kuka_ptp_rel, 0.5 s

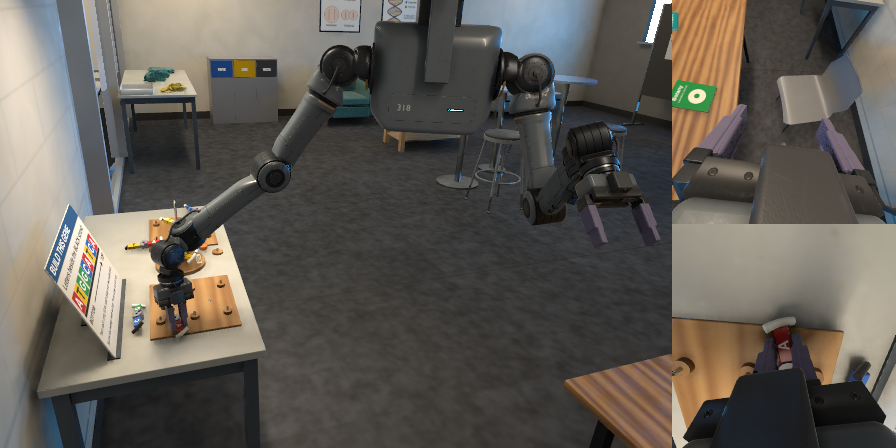R joints 11 27 58 33 -28 -60 -77, 291 -657 19, 12 10 -99, 63 -78 0, 22. L joints 14 12 2 123 -12 -89 26, 573 313 490, 73 18 -65, 24 -97 0, 94. Torso joints 648. Base. Camera 1422 -151 854, -91 -6 -40, -8 100 4

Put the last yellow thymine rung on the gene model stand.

R: PTP_REL {A1 -1.70, A2 -3.08, A3 2.47, A4 9.32, A5 -3.79, A6 -5.67, A7 4.81}
R: GRIP(0.0)
